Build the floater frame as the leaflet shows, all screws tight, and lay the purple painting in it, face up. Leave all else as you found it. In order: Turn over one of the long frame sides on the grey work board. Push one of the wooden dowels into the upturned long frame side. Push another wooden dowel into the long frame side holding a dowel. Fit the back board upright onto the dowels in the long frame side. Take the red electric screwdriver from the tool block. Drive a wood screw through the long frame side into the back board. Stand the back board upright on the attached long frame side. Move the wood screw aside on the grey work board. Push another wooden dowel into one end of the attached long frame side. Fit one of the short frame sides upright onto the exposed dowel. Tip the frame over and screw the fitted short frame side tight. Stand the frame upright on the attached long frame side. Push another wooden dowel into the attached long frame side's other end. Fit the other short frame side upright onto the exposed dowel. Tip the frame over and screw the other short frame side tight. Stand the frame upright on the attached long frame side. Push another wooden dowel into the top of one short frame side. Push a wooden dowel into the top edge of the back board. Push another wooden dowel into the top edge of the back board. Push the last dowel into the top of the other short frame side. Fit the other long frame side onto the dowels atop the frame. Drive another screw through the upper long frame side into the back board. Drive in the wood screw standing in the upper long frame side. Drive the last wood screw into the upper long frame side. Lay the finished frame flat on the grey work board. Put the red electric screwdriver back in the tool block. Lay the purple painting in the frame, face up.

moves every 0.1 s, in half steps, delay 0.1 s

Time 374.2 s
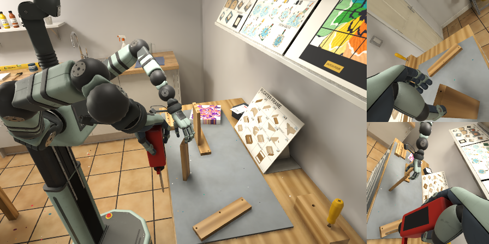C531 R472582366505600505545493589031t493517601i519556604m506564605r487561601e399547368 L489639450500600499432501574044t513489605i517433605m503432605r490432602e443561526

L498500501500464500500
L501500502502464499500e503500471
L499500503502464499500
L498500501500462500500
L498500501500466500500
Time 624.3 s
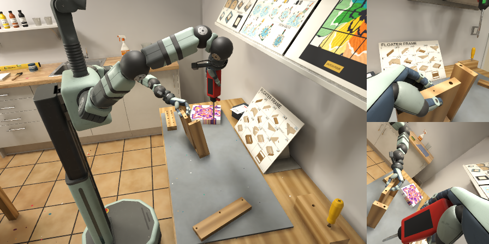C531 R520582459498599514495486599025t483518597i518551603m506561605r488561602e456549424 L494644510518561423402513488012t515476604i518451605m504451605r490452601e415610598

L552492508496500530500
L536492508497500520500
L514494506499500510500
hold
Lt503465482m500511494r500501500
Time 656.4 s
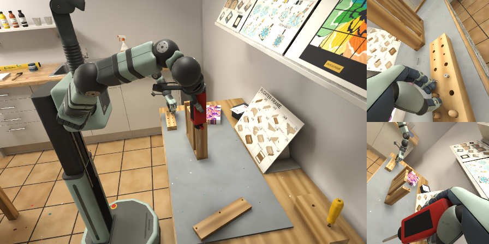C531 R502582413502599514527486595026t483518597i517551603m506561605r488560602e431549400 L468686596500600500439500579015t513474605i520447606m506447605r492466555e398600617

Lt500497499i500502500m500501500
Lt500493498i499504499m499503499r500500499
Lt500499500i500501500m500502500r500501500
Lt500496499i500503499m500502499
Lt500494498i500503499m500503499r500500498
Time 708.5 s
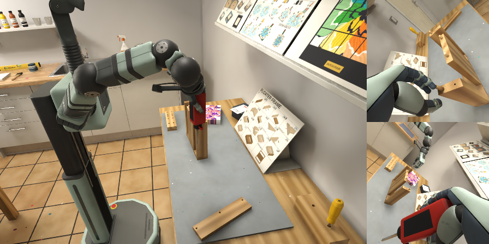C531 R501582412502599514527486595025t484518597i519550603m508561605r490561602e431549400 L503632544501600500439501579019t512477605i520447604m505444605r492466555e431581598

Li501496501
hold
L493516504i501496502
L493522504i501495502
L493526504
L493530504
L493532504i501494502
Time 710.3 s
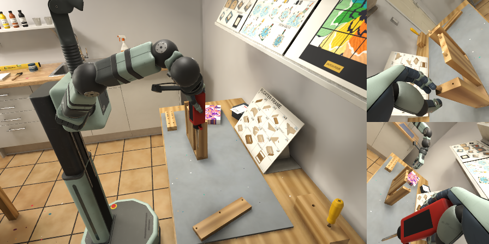C531 R501582412503599514527486595025t484518597i519550603m508561605r490561602e431550400 L503634544502600498439503579018t512477605i520448605m505444605r492466555e431583599

L493512504i502484502
L495502503
L496488500i502486501
Ri498479488r501492498 L497472499i501494500
L496458500i499508499e508486489
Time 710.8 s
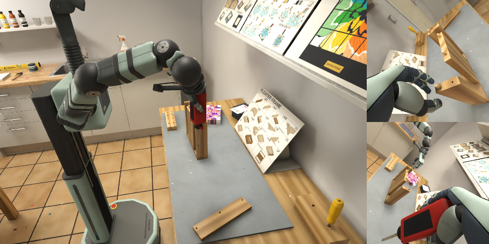C531 R502582413502599514527486595025t484518597i519550603m508561605r490561602e431549400 L503633545500600500439500579026t512477605i522432607m505444605r492466555e431581598

L494456501i498511499
L496456500i499509499
L498460501i499505499
L498478501
hold
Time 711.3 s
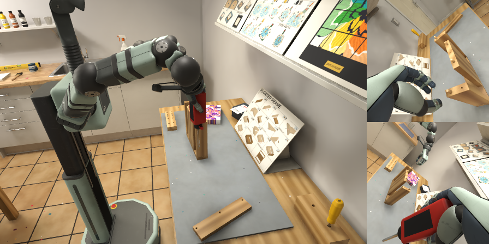C531 R501582412503599514527486595026t484518597i518551603m507561605r489561602e430549400 L503622545500600500439500579020t512477605i520444606m505444605r492466555e431577597

hold
hold
B500500499
B500499493
B501498483
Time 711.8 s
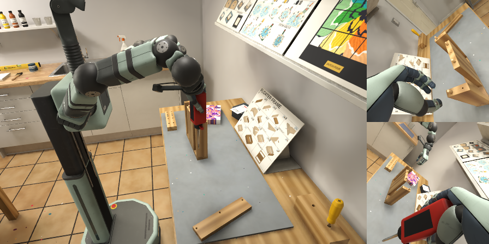C531 R501582412502599514527486595026t484518597i518551603m507561605r489561602e430549400 L503622545500600500439499579020t512477605i520444605m505444605r492466555e431576596

B502497473
B502496464
B502495455
B502494446
B503494438
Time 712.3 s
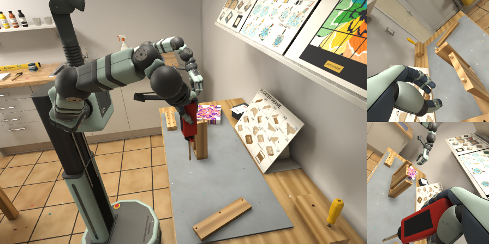C531 R492582395504599514539486591026t484518597i518551603m507561605r489561602e421549392 L510622526500600500450499586020t512477605i520444605m505444605r492466555e443576587

B503493432
B503492427
B503491422
B504491418
B504491417
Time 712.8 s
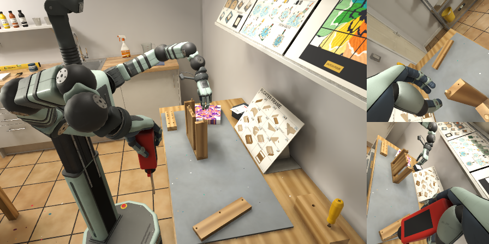C531 R464582362508599512561486578026t484518597i518551603m507561605r489561602e396549378 L515622484500600501474499596020t512477605i520444605m505444605r492466555e466576562

B504491416
B504491417
B504491419
B503491421
B503492424
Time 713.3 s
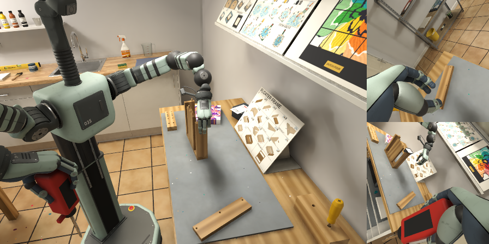C531 R423582334511599509582486556026t484518597i518551603m507561605r489561602e363549369 L508622435500600501504499600020t512477605i520444605m505444605r492466555e485576524

B503492430
B503493436
Rt525546481i499479489r502491498 B503494444
B502495452
B502496461
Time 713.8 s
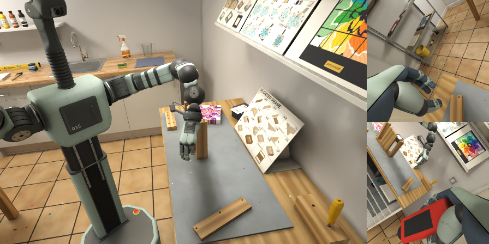C531 R386582321513599507592485535025t484518597i519551603m507561605r489561602e335549370 L493622400500600501527499596020t512477605i520444605m505444605r492466555e491576491

B501497470
B501498480
B501499491
hold
hold
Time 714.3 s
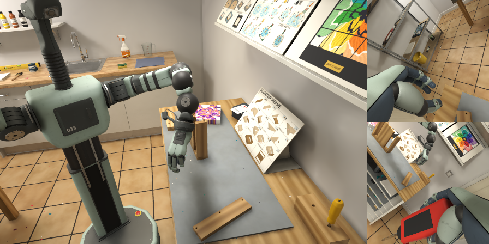C531 R373582319514599506595485528025t484518597i520550603m507561605r489561602e324549373 L486622389500600501534499594020t512477605i520444605m505444605r492466555e491576477

hold
hold
hold
hold
hold
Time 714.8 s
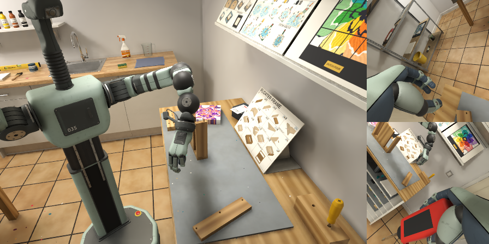C531 R373582319513599506595486528025t484518597i520550603m507561605r489561602e325549372 L486622389500600501534499594020t512477605i520444605m505444605r492466555e491576477

hold
hold
Lt500502500i500498501m500499500r500501501
Lt500510501i500488502m500493501r500502507
Lt500522501i499477501m500481502r499496527
Lt501529499i498472498m499473501r498475543
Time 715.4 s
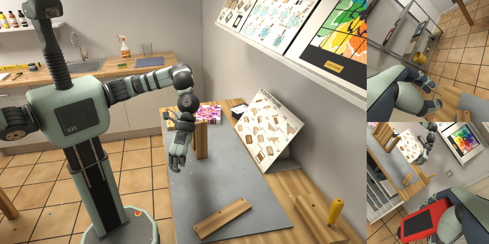C531 R374582319513599506595486528025t484518597i520550603m507561605r489561602e325549372 L486622389500600501534499594025t512479605i520441607m505443606r492467557e491576477

Lt501525498i498478497m498473499r497453540
Lr497448521
Lr500468504
Lr501483498
Lm500500499r501496499
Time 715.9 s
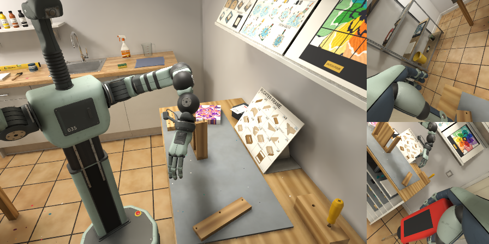C531 R373582319513599506595486528025t484518597i520550603m507561605r489561602e325549372 L486622389500600501534499594081t513510604i518411604m503411606r488417604e491576477

L509512504500494500500t500497501i500504501m500504500r501500499
L521534505500484500500t500492502i500502501m500501500
L535556506500476500500t500497501m500503500
L544568506500470500500i500501500
L548574506500466500500
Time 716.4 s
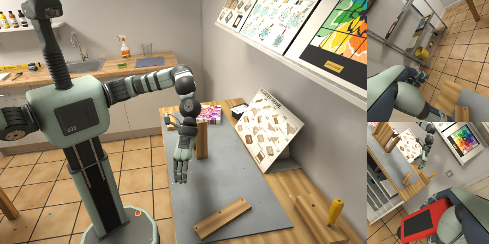C531 R373582319513599506595486528025t484518597i520550603m507561605r489561602e325549372 L490628389500600501525499597080t513505605i518413605m503413605r490414602e492579479

L548574506497466499500
L548574504497466499500
L548576504500466500500e504542495
L548574504500466500500e502540492
L548574506499466498500e501542488
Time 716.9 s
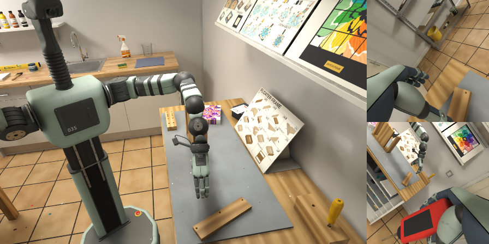C531 R374582319513599506595486528025t484518597i520550603m507561605r489561602e325549372 L503648389500600501494499600080t513507604i518415605m503414605r490414602e494589481

L550574505499466498500
L548576504499466498500
L548576504499466498500
L548574504500468500500
L541562505498472501500
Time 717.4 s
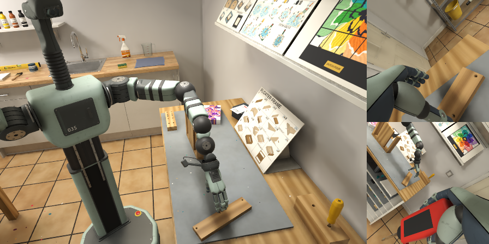C531 R374582319513599506595486528025t484518597i520550603m507561605r489561602e325549372 L516669390500600501464500593080t513507604i518415605m503414605r490414602e494599478

L531550504497478499500
L518530504499486498500
hold
L499498503
hold
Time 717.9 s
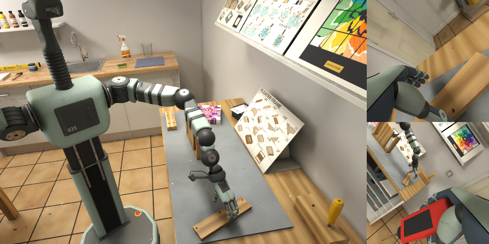C531 R374582319513599506595486528025t484518597i520550603m507561605r489561602e325549372 L524680390500600500449500586080t513507604i518415605m503414605r490414602e493604474

L499498503
hold
L499502503
L499510503
L497522504
L497532504500498500500
L500536504
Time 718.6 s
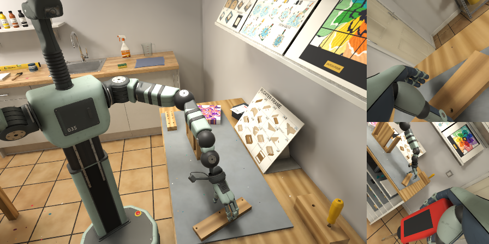C531 R374582319513599506595486528025t484518597i520550603m507561605r489561602e325549372 L524682390500600500449500586080t513507604i518415605m503414605r490414602e492606473

L500538504
L499536503t500497500i500504500m500503500r500503500
L497530504t500495500i500506500m500505500r500506500
L497520504i500506500m500505500e493522492
Lt500496500i500505500m500505500r500506500
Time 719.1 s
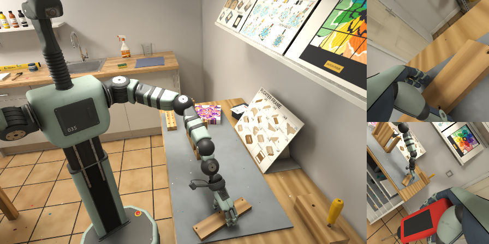C531 R374582319513599506595486528025t484518597i520550603m507561605r489561602e325549372 L524692390500600500448500586074t513504605i518418605m503417605r490417602e491610471

Lt500495500i500506500m500505500r499506500
L499498503t500495500i500506500m500505500r499506500
Lt500495500i500506500m500505500r500506500
Lt500495500i500506500m500505500r500506500
Lt500495500i500501500m500505500r500505500
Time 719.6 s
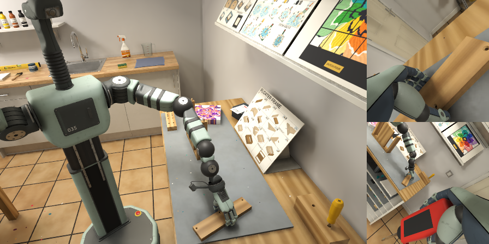C531 R374582319513599506595486528025t484518597i520550603m507561605r489561602e325549372 L524693390500600500448500586059t513497605i518427605m503424605r489426602e491612471

Lt499500500m500505500r500502500
Lm500505500r500500501
Lt500489500i500506500m500502500r500501500
Lt502471497i500516499m500506499r500504500
Lt503457489i499523496m500511498r500506499
Lt504456488i499524496m500512498r501506499
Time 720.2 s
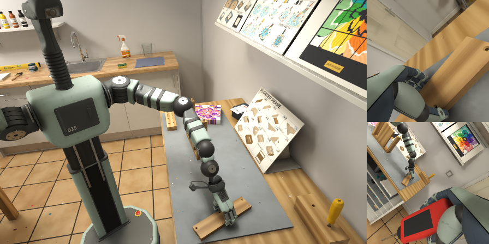C531 R373582319513599506595486528025t484518597i520550603m507561605r489561602e325549372 L524693390500600500448500586053t513494605i518430605m503429605r489429602e491612471

Lt504456487i499525495m500514497r501507499
Lt503457487i500526495m501514497
L498496501
hold
hold
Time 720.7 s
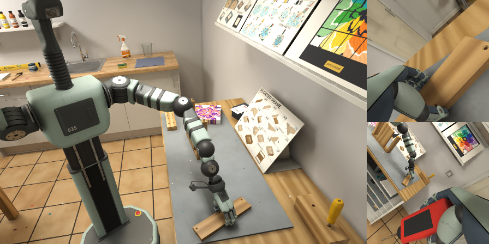C531 R374582319513599506595486528025t484518597i520550603m507561605r489561602e325549372 L524693390500600500448500586051t514493605i518429605m503429605r490429602e491612471

hold
L499482503
L499468503
L499460503
L497462504
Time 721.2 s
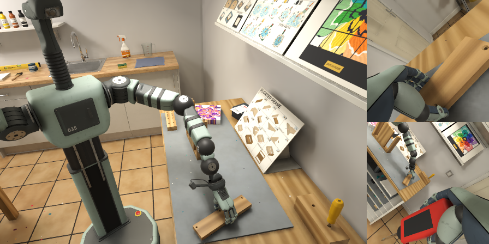C531 R374582319513599506595486528025t484518597i520550603m507561605r489561602e325549372 L524690390500600500448500586051t514493605i518429605m503429605r490429602e491610472

L497474504
hold
hold
L499498503
L499492503
L499468503
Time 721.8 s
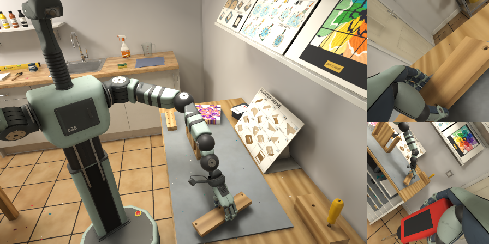C531 R374582319513599506595486528025t484518597i520550603m507561605r489561602e325549372 L524686390500600500448500586051t514493605i518429605m503429605r490429602e492608473

L499438503
L499410503
L497394504e506456511
L497386504
L499388503
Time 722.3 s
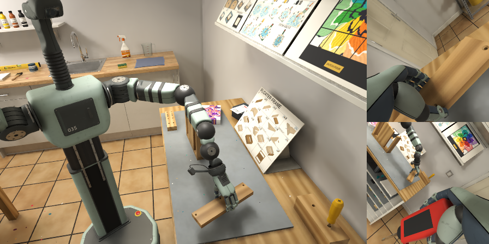C531 R374582319513599506595486528025t484518597i520550603m507561605r489561602e325549373 L524669390500600500448500586051t514493605i518429605m503429605r490429602e494599476

L501386502
L498390501
L496406502
L497428504
L497460504
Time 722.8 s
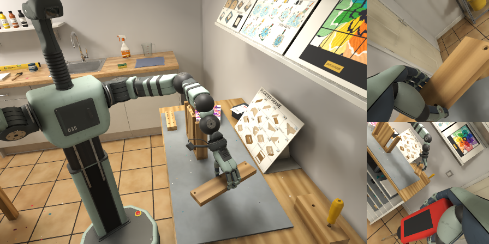C531 R374582319513599506595486528025t484518597i520550603m507561605r489561602e325549372 L524642390500600500448500586051t514493605i518429605m503429605r490429602e493586477

hold
hold
hold
hold
hold
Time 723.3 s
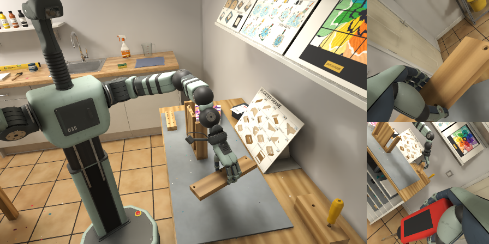C531 R374582319513599506595486528025t484518597i520550603m507561605r489561602e325549372 L524637390500600500448500586051t514493605i518429605m503429605r490429602e493584476

L498498505
Rt526546481m497485495r502491498
Lt501457487r500507500
hold
hold
B500500502
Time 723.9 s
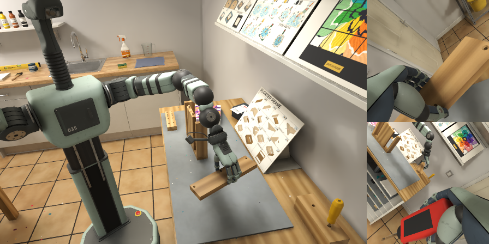C531 R374582319513599506595486528025t484518597i520551603m507561605r489561602e325549372 L524637390500600500448500586051t513493605i518429605m503429605r489429602e493584477

B500500508
B500501518
B500501528
B500502538
B500502546
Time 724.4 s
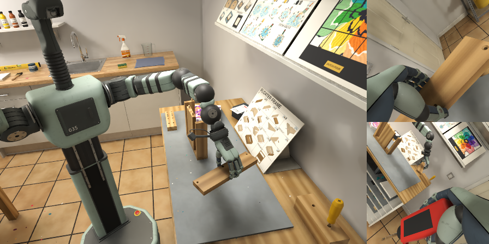C531 R380582320513599506594485532026t484518597i520551603m507561605r489561602e330549371 L527637397500600500445500583051t513493605i518429605m503429605r489429602e493584483

B499503554
B499502561
B499503568
B500503574
B500503577
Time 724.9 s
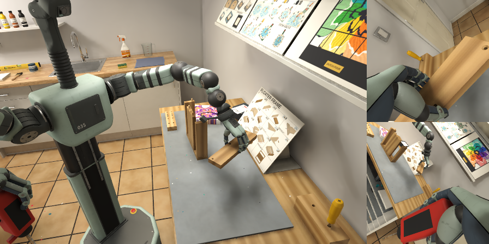C531 R413582327511599509585486551026t484518597i520551603m507561605r489561602e352549366 L541637433500600500429500570051t513493605i518429605m503429605r489429602e489584509

B499503581
B499504583
B499504584
B500504585
B499503583
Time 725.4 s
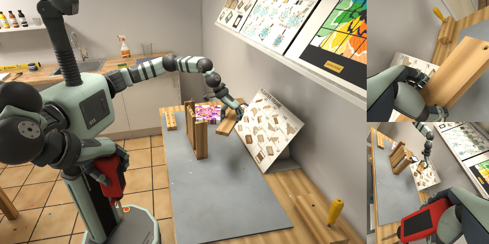C531 R455582347508599512567486573026t484518597i520551603m507561605r489561602e386549368 L547637486500600500411500546051t513493605i518429605m503429605r489429602e475584544

B499503581
B499503577
B500503572
B500503566
B500503561
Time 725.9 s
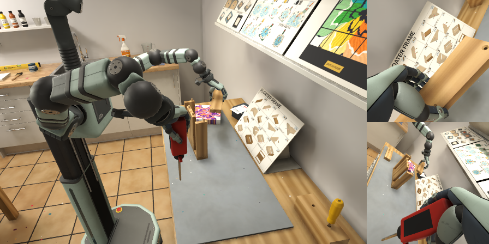C531 R489582379505599513543486589026t484518597i520551603m507561605r489561602e417549378 L537637538500600500402500519051t513493605i518429605m503429605r489429602e452584573

B500502552
B499502544
Rt524547480 B499502535
B500501526
B500500516
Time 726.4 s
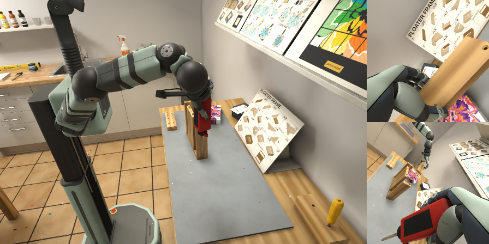C531 R505582404502599514526486596025t484518597i520550603m507561605r489561602e434549390 L523637569500600500400500501051t513493605i518429605m503429605r489429602e433584588

B500500507
hold
hold
hold
hold
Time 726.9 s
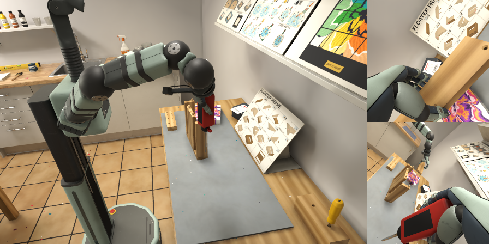C531 R507582408502599514523486596025t483518597i520550603m507561605r489561602e437549392 L521637573500600500400500498051t513493605i518429605m503429605r489429602e430584590

hold
L496472500500498500500
L496444497
L495418487500496500500
L490416473500494500500
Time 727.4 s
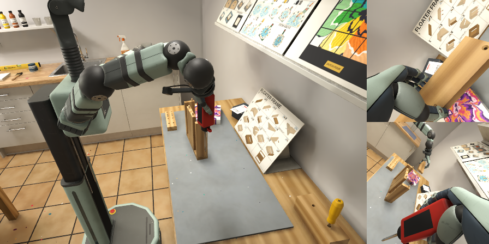C531 R507582408502599514523486596025t483518597i520550603m507561605r489561602e437549392 L521632573500600500400500497051t513493605i518429605m503429605r489429602e430581589

L486436444500492500500
L480468420501494502500
L477486408501494502500
L477494403500494500500e517474468
L477498403500494500500e517460459
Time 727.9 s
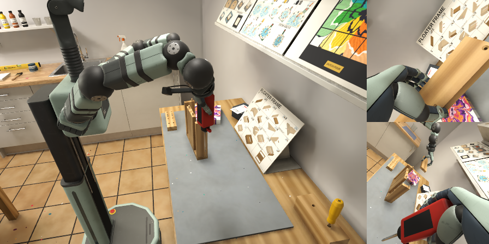C531 R507582408502599514523486596025t483518597i520550603m507561605r489561602e437549392 L517619558499600500400499491051t513493605i518429605m503429605r489429602e433573583

L476498404501494502500e518456449
L474498405501494502500e519456442
L476498404500494500500e519458438
L477498406498494501500e520462432
Rt526546481i497480490r502490497 L477500406498494501500e519466426
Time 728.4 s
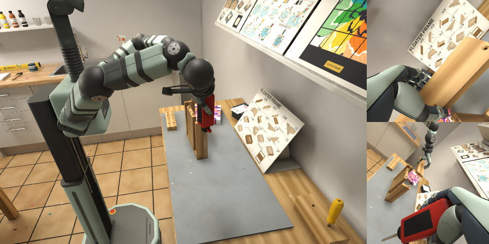C531 R507582407502599514523486596025t483518597i520550603m507561605r489561602e437549392 L512619532499600500401499486051t513493605i518429605m503429605r489429602e437562571

L478508412500494500500e518474424
L480516420500494500500
L485532451
L491542484500496500500
L495530503
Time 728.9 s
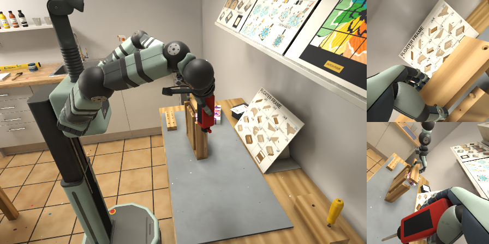C531 R507582407502599514523486596025t484518597i519551603m507561605r489561602e437549392 L507623511499600500402499481051t513493605i518429605m503429605r489429602e441557554

hold
L496498502
hold
hold
L496500500
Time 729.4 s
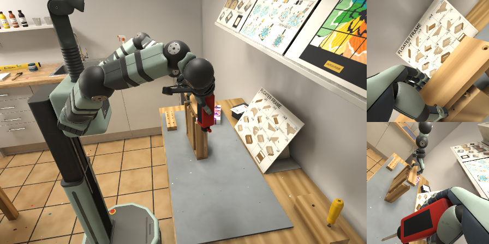C531 R507582408502599514523486596025t484518597i519551603m507561605r489561602e437549392 L507628511499600500402499480051t513493605i518429605m503429605r489429602e442558553

L496504500
L494508501499500498500
L493508499
L496508500501500497500
L496508500
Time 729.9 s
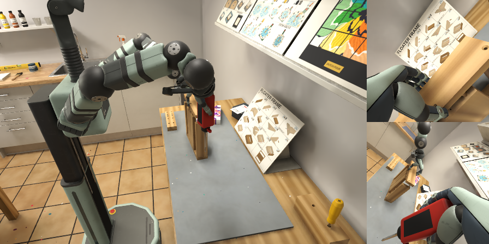C531 R507582408502599514523486596025t484518597i519551603m507561605r489561602e437549392 L507629510499600500402499480051t513493605i518429605m503429605r489429602e443559554

L496506500
L496504502
L496500502
hold
hold
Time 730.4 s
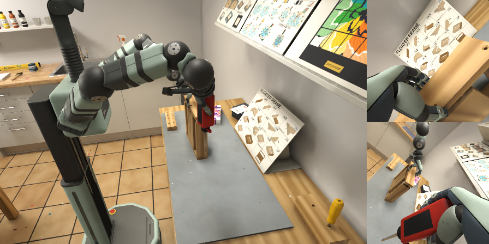C531 R507582407502599514523486596025t484518597i519551603m507561605r489561602e437549392 L507631510500600500402500480051t513493605i518429605m503429605r489429602e443560553

hold
hold
L496496505
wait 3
L496500502
L496504502
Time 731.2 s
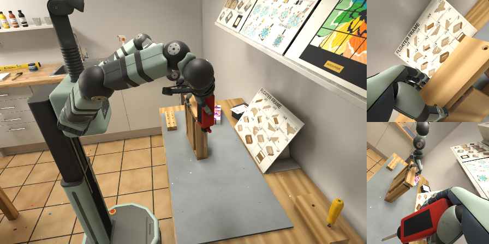C531 R507582408502599514523486596025t484518597i519551603m507561605r489561602e437549392 L506631510500600500402500480051t513493605i518429605m503429605r489429602e443560553

L496506502
L496504502
L496504502
L496506502
L496508502
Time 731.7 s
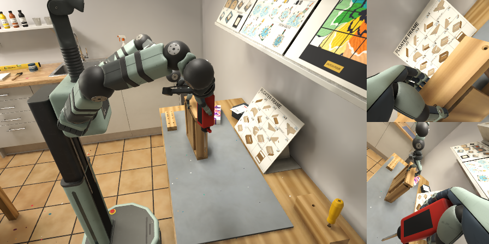C531 R507582407502599514523486596025t484518597i519551603m507561605r489561602e437549392 L506633510500600500402500480051t513493605i518429605m503429605r489429602e444560553

L496512502
L498518501
L498522501
L496524502
L496528502
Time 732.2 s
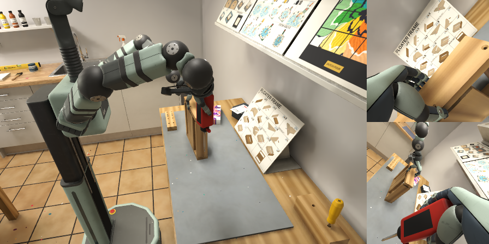C531 R507582407502599514523486596025t484518597i519551603m507561605r489561602e437549392 L506634510501600500402501480051t513494605i518430605m503429605r489429602e444561553

Lt504456487
hold
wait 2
L496512502t502476497i500513499m500507499r500503500
L496506502t499500500i500501500m500501500r500501500
L496500502t500501500i500499500m500499500r500499500
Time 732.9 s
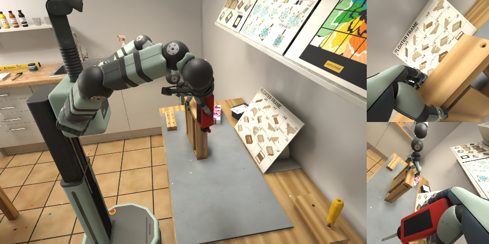C531 R507582407502599514523486596025t484518597i519551603m507561605r489561602e437550392 L507635510501600500402501480052t512494605i518430605m504430605r489429602e445562553

L496494502
L495490503t500499500i500499500m500499500r500498500
L495490503t500499500i500499500m500498500r500498500
L495492503t500503499i500495500m500495500r500495500
L496494502t501506499i500491500m500492500r500492500
